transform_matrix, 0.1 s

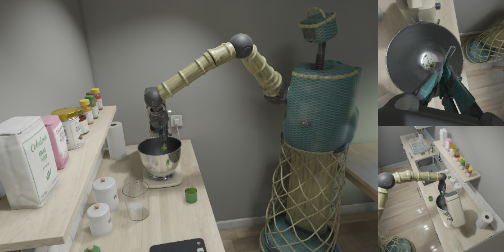R 757 -545 291, -29 -9 -95, -32 95 1, 6. Camera 1692 383 865, -72 -58 -37, -61 79 -5
matrix: -0.900 -0.323 -0.294 0.757 -0.311 0.946 -0.089 -0.545 0.307 0.011 -0.952 0.291; gripper: 0.006

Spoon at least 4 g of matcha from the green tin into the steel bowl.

matrix: -0.846 -0.321 -0.426 0.769 -0.291 0.947 -0.137 -0.541 0.448 0.008 -0.894 0.284; gripper: 0.000
